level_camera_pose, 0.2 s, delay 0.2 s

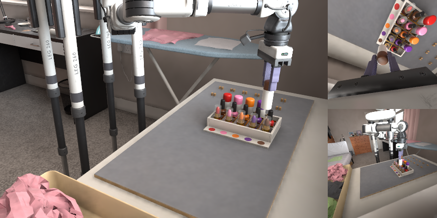R 310 326 854, 1 100 0, -15 0 99, 29. Base. Camera 540, 0 43 90, 100 0 0
R577582464501600500485500599029 B500500500

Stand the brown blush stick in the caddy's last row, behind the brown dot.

R591583484501600500485500599025
